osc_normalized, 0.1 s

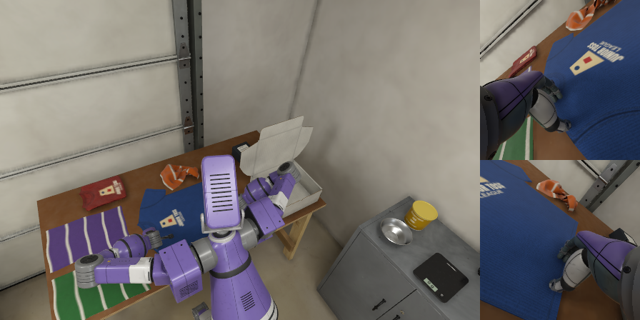R 414 -216 20, 0 0 -100, 100 -1 0, 49, tips 15 15 125, 21 79 125, 4 79 125, -12 80 122. L 415 207 20, 0 0 -100, -100 1 0, 50, tips 15 -14 124, 21 -79 125, 4 -80 125, -12 -80 122. Base. Camera -402 301 1390, 58 -41 -70, -51 -86 8

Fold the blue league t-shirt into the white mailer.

[0.000, 0.000, -0.007, 0.000, 0.000, 0.000, -0.04, 0.000, 0.000, 0.000, 0.000, 0.000, 0.000, 0.000, 0.000, 0.000, 0.000, 0.000, 0.000, 0.000, 0.000, -0.007, 0.000, 0.000, 0.000, -0.04, 0.000, 0.000, 0.000, 0.000, 0.000, 0.000, 0.000, 0.000, 0.000, 0.000, 0.000, 0.000, 0.000, 0.000, 0.000]
